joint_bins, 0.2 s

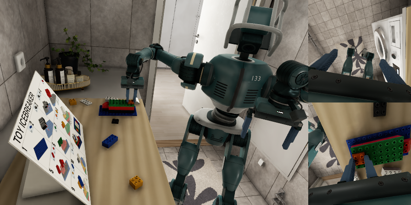R joints 88 134 -84 135 -86 92 -27, 150 -478 82, 0 0 -100, 47 -88 0, 24. L joints 116 26 -94 94 -67 96 -112, 437 80 222, 0 0 -100, 0 -100 0, 110. Torso joints 371. Base. Camera 1032 -122 562, -86 -23 -45, -31 94 12

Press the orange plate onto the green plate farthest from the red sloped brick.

128 129 135 130 131 131 129 36 128 130 128 129 128 128 128 255 128 128 128 128
